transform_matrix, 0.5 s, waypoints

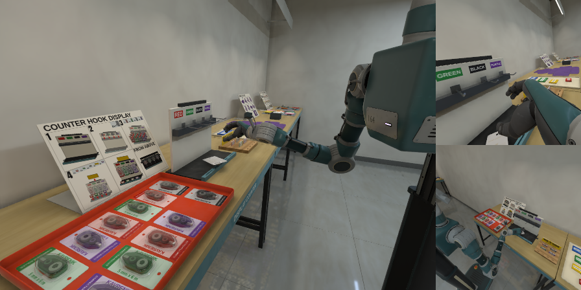R 533 -402 159, 85 -16 -51, 7 -91 40, 62, tips 15 10 124, 23 87 125, 6 87 125, -10 41 66, -21 39 60. Base. Camera 400 586 400, 16 -94 -28, -98 -18 2
matrix: 0.529 0.071 0.846 0.533 0.378 -0.912 -0.160 -0.402 0.760 0.404 -0.509 0.159; gripper: 0.062; thumb: 0.015 0.010 0.124; index: 0.023 0.087 0.125; middle: 0.006 0.087 0.125; ring: -0.010 0.041 0.066; little: -0.021 0.039 0.060
base: 0.000 0.000 0.000

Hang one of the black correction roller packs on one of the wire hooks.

matrix: 0.524 0.624 0.580 0.523 0.839 -0.496 -0.223 -0.362 0.148 0.603 -0.784 0.141; gripper: 0.022; thumb: 0.015 0.030 0.124; index: 0.023 0.065 0.125; middle: 0.006 0.064 0.125
